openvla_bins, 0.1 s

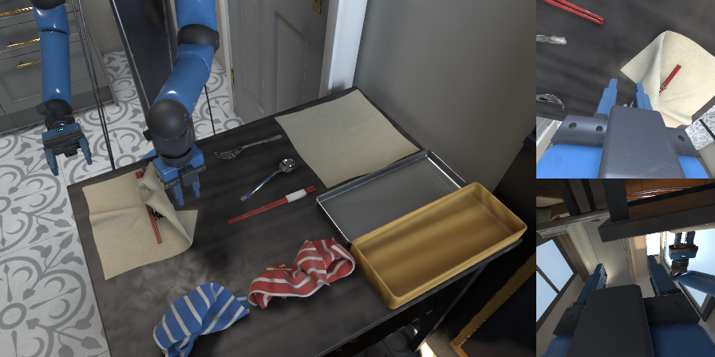R -489 -37 1025, 45 67 -59, 89 -34 29, 70. L -184 35 933, 1 65 76, -81 45 -38, 30. Base. Camera 790, -1 -65 -76

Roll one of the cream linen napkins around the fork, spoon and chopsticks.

128 128 128 128 128 128 191 127 134 131 128 122 121 65 128 128 128
